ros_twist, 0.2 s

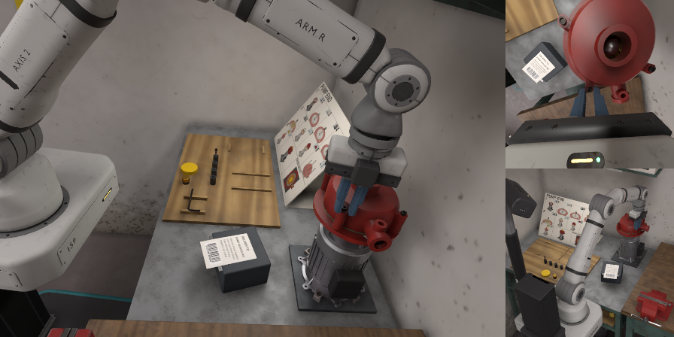R 680 -21 293, 0 0 -100, 99 -16 0, 13. Base. Camera 507 -429 637, 1 82 -58, 99 7 11

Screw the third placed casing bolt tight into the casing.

twist: {linear: {x: 0.010, y: -0.003, z: 0.003}, angular: {x: 0.00, y: 0.01, z: 1.12}}
gripper: {position: 0.000}
cmd_vel: {linear: {x: 0.000, y: 0.000}, angular: {z: 0.00}}
